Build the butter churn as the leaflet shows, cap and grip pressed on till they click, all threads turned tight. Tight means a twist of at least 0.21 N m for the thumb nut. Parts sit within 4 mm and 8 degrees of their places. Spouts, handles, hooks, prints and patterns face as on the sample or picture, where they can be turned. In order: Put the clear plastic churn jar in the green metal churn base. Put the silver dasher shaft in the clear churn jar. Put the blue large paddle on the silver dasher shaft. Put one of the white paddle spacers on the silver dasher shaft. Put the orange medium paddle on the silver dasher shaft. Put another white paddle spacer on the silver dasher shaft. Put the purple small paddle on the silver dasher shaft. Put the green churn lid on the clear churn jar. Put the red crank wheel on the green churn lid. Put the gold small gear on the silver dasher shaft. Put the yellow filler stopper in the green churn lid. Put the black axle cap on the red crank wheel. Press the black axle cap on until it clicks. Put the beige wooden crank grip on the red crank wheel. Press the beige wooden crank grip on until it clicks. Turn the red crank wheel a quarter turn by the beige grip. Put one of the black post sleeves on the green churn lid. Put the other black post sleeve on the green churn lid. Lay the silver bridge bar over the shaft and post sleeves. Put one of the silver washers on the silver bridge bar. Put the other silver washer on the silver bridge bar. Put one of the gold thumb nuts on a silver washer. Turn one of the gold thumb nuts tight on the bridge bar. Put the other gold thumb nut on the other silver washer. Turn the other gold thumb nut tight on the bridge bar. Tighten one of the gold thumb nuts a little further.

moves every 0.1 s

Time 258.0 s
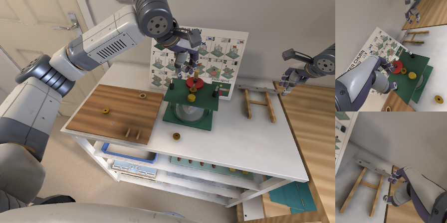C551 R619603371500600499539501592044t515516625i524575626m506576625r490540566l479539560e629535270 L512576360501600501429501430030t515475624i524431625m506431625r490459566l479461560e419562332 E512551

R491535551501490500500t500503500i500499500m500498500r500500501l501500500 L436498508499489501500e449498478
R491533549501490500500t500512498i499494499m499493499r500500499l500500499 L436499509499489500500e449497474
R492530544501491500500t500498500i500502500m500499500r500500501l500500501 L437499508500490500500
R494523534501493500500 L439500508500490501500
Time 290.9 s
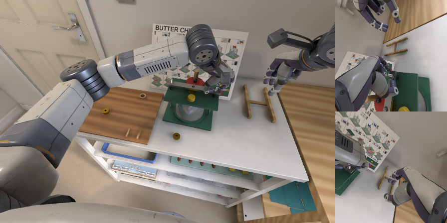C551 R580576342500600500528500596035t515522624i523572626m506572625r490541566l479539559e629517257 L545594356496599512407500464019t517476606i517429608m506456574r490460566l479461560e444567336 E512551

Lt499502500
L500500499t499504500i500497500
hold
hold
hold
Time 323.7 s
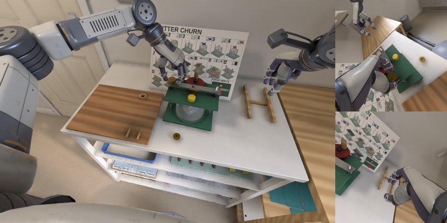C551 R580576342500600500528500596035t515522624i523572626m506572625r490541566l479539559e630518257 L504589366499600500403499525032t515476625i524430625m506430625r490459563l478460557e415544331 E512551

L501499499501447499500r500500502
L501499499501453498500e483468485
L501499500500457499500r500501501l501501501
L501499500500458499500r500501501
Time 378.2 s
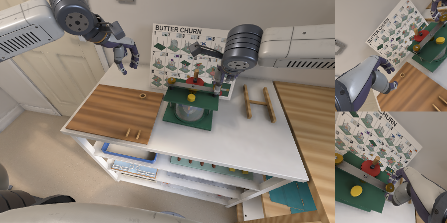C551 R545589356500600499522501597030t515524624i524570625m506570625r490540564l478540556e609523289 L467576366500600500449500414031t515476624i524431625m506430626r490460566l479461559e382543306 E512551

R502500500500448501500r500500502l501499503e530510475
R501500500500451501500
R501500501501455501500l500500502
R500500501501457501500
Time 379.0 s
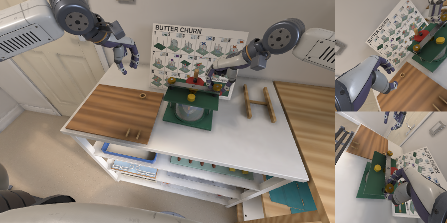C551 R545588356500600500414501551030t515524625i524570625m506570625r490540566l479539559e621543285 L467576366500600500449500414031t515476624i524431625m506430626r490460566l479461559e382543306 E512551

R501501500500445500500
R499500501500441500500
R499500501500439500500t500506500i499495500m500496500
R499500501500438500500
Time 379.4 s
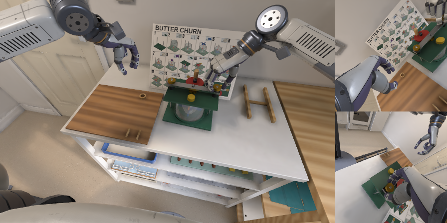C551 R545589356500600500403500476029t515525625i524569625m506569625r490540566l479539559e608552297 L467576366500600500449500414031t515476624i524431625m506430626r490460566l479461559e382543306 E512551

R499500501500442500500t500506500i500495500m500496500e449495532 Le500501500
R499500500500461500500t500501499i500499500m500499500
Rt500509497i500498499m500498499r500500499l500500499
R500500500t500517495i499495498m500495498r500500497l501500497
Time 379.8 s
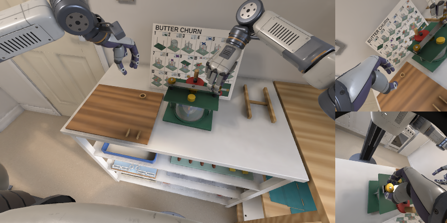C551 R545589356498600499430498429024t516527625i524566625m506566625r490540566l479539559e595551305 L467576366500600500449500414031t515476624i524431625m506430626r490460566l479461559e382543306 E512551

Rt501520494i499492498m500493497
Rr500500497l501501497
R499499500501512498500i499492498m500492497r500500497l501501498
R499499500501534498500l500500498
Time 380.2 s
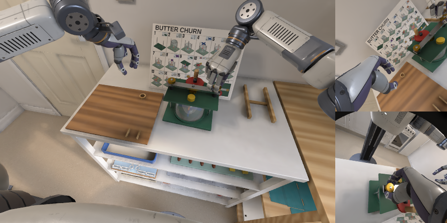C551 R545589356499600499427499432021t516529624i524565625m507566624r490540562l479540555e596551305 L467576366500600500449500414031t515476624i524431625m506430626r490460566l479461559e382543306 E512551

R500500500501553499500r500500497l500500498e547503471
R500499499500562500500l500500498
R500499500500562500500r500500497l500501498e546494463
R500500500500559500500
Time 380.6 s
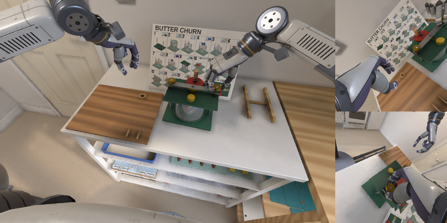C551 R545589356501600499400501502021t515529624i524564625m507566625r490540559l479540553e613552293 L467576366500600500449500414031t515476624i524431625m506430626r490460566l479461559e381543306 E512551

R499499500501557500500e529476469
R499499500501551501500r499501498l500501499
R500499500501548501500
R500500501500546500500e503476492
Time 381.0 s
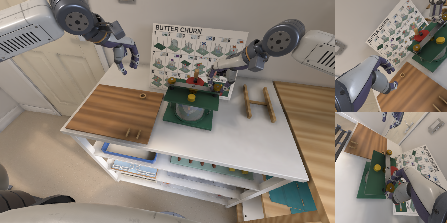C551 R545589356500600500426500567021t515529624i524564625m507566625r490541557l478541552e622543283 L467576366500600500449500414031t515476624i524431625m506430626r490460566l479461559e382543306 E512551

R499499501500546500500m499492497r500502499l500501499e496471498
R499499500500546500500
R500500501500548500500e483477512
R500500501500551500500
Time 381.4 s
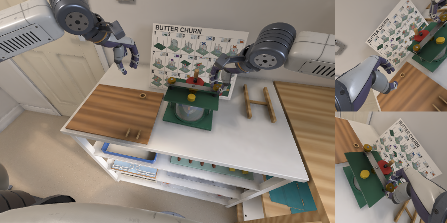C551 R545589355500600500479500598021t515529624i524564625m506566625r490543556l478542551e619533284 L467576366500600500449500414031t515476624i524431625m506430626r490460566l479461559e382543306 E512551

R500499501500556500500
R500500501500560500500e460486531
R500500501500562500500
R500499501500561500500e451492531
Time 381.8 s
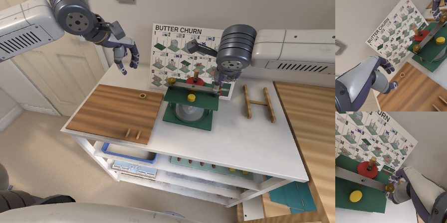C551 R545589356499600500554500584021t515529624i524564625m506566624r490543556l478542551e605528295 L467576366500600500449500414031t515476624i524431625m506430626r490460566l479461559e382543306 E512551

R500500500499561500500e449490527
R500500500499561499500t503516495i499494498m500493497e446481520
R500499500499545499500t501507498i499497499m500497499e458482512
R500499500500522499500t500499500i500501500m500501500
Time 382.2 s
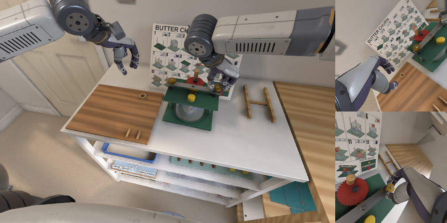C551 R545589356500600500596500528021t516529624i524565625m506566624r490543556l478542551e585522303 L467576366500600500449500414031t515476624i524431625m506430626r490460566l479461559e382543306 E512551

Rt500497500i500502500m500502500
Rt500496500i500503500m500503500
R500500499500500501500
R499500500m500501500
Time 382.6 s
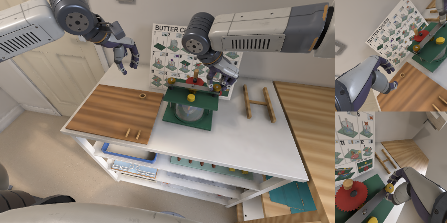C551 R545589356500600500598500518028t516525624i524568625m506569625r490543556l478542551e584522304 L467576366500600500449500414031t515476624i524431625m506430626r490460566l479461559e382543307 E512551

R499500500500484500500t500499500r500499502l500499502
R500500500500461500500i500501500r500499504l500499503
R501500499500444500500r500497505l501498506e541494478
R502500499500440500500r500499506l500499503
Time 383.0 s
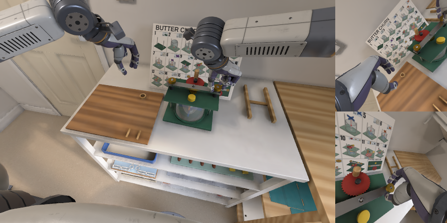C551 R545589356500600500582500557030t515524624i524569625m506569625r490541560l478541554e593521299 L467576366500600500449500414031t515476624i524431625m506430626r490460566l479461559e382543306 E512551

R501500499500439500500i500501500e549503470
R500500500500439501500r500500504l500500502
R500500500500441501500r500500502e545514469
R501500500500445501500m500501500r500500502e537513472
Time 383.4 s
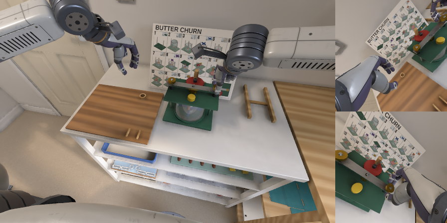C551 R545589356500600499514501599030t515524624i524570625m506569625r490540565l478540557e611524288 L467576366500600500449500414031t515476624i524431625m506430626r490460566l479461559e382543306 E512551

R501500500501449501500l500500502e526510478
R501500500501454501500
R501500501500456501500
R500500501500457501500l501499501
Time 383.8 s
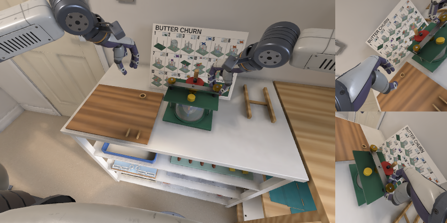C551 R545589355501600500450501587031t515524624i524570625m506570625r490540566l478540559e620529281 L467576366500600500449500414031t515476624i524431625m506430626r490460566l479461559e382543307 E512551

R500500502500457501500e507541506
R500500501500457500500e501553513
R502501501500453500500e492554519
R501501500500447500500
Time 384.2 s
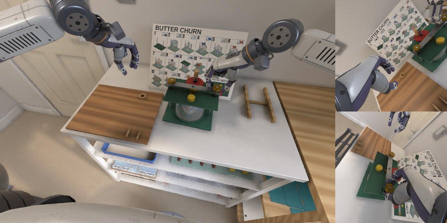C551 R545589356500600500414501551031t515524624i524570625m506570625r490540566l479539560e620547286 L467576366500600500449500414031t515476624i524431625m506430626r490460566l479461559e382543306 E512551

R500501501500442500500
R499500501500440500500
R499500501500439500500t500504500i500496500m500496500e454501537
R499500501500438500500
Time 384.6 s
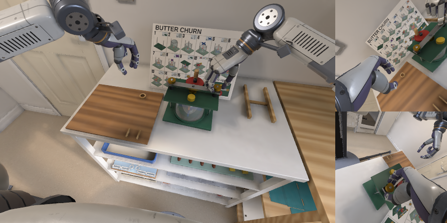C551 R545589356499600500406499467029t515525624i524569625m506570625r490540566l479539560e606553298 L467576366500600500449500414031t515476624i524431625m506430626r490460566l479461559e382543306 E512551

R499500500500450500500t500504500
R499500500500473499500t499504500i500501500m500496500
Rt499499500
Rm500499501
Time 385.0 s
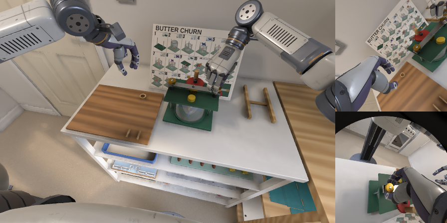C551 R545590356499600499430499429025t516527625i524568625m506566625r490540566l479539560e595552305 L467576366500600500449500414031t515476624i524431625m506430626r490460566l479461559e382543306 E512551

Rt500507498i499497500m500498499l500500499
Rt501509498r500500499
Rt500502500i500499500m500499499
Rt500497501i501502500m500501500r500500501l500500501
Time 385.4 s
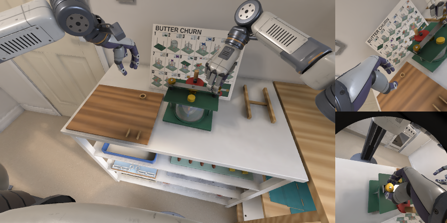C551 R545590356500600499430499429024t515528624i524567625m506566625r490540565l479539559e594552305 L467576366500600500449500414031t515476624i524431625m506430626r490460566l479461559e382543306 E512551

Rt500495500i501505499m500503500r500500501l500500501
Rt500493500i500506500m500505500
Rt500490500i500508500m500511500
Rt500493500m500508500
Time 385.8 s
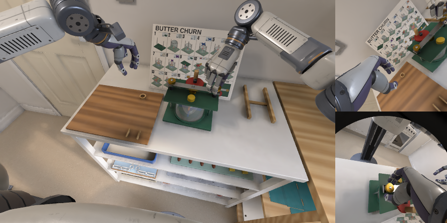C551 R545590356500600500430500429037t515520625i524573625m506572625r490540566l478539560e594552305 L467576366500600500449500414031t515476624i524431625m506430626r490460566l479461559e382543306 E512551

hold
hold
hold
Ri499500500
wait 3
R500494500
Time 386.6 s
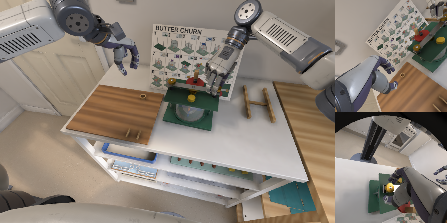C551 R545590356500600500430500429045t515516624i523577625m506577625r490540566l478539560e594552305 L467576366500600500449500414031t515476624i524431625m506430626r490460566l479461559e382543306 E512551

R500488500t500501500
R500484500t500506499i500498500m500498499r500500499l501500499e499488500
R500485500t500503500i500497500m500497500r499500500l501500500
R500490500t500507499m500497500r500500499l500500499
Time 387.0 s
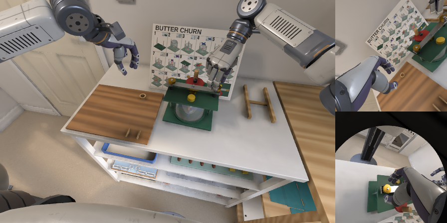C551 R545584356500600500430500429040t515520624i523575625m506576625r490540566l479539559e594548305 L467576366500600500449500414031t515476624i524431625m506430626r490460566l479461559e382543306 E512551

Rt500499500r500500501l500500501
Rt500506500i500497500m500498500r500500499l500500499
Rt500497500i501500500m500500501r500500501l500500501
Ri500501500m500501500
R500504500t500496500m500501500
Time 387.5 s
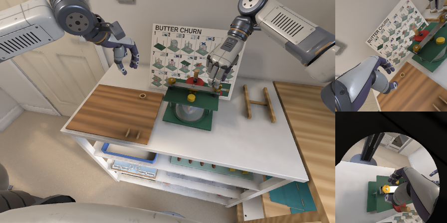C551 R545583356500600500430500429038t515521624i524573625m506574626r490540566l478539560e594548305 L467576366500600500449500414031t515476624i524431625m506430626r490460566l479461559e382543306 E512551

R500511500
R501516499t500504500i500496500m500495500
R501515499
R500510500t500504500i500496500m500495500
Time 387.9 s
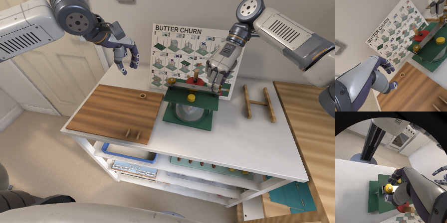C551 R545588356500600500429500429034t515522624i524571625m506571625r490540567l478539560e595550305 L467576366500600500449500414031t515476624i524431625m506430626r490460566l479461559e382543306 E512551

Rt500503500i500496500m500495500
Rt500503500i500496500m500495500
R500500500t500503500i500496500m500495500
Rt500503500i500496500m500500499
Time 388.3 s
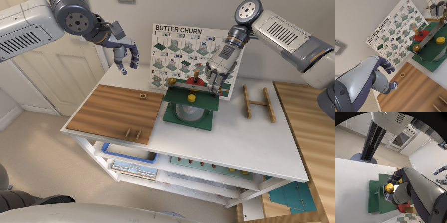C551 R545589356500600500430500429026t515526624i524567625m506566626r490540567l478539560e595551305 L467576366500600500449500414031t515476624i524431625m506430626r490460566l479461559e382543306 E512551

Rt500503500i500496500m500501499
Rt500499500i500501500m500499499
Rt500505499i500497499m500494499r500500499l501500499
R501500501t501511497i499494498m500491498r500500497l501500497
Rt500507499i499496499m500494499
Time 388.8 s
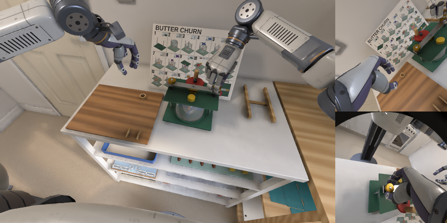C551 R545589356500600500430500429022t515528624i524566625m507566625r490540565l479539558e595551305 L467576366500600500449500414031t515476624i524431625m506430626r490460566l479461559e382543307 E512551

Rt500507498i499496499m499494498r500500497l501500497
Rt500509498i499495499m499492498r500500497l501500497
Rt501511497i499494498m500491497r500500497
R501500500500504500500t501513496i499492498m500490496r500500497l500500498
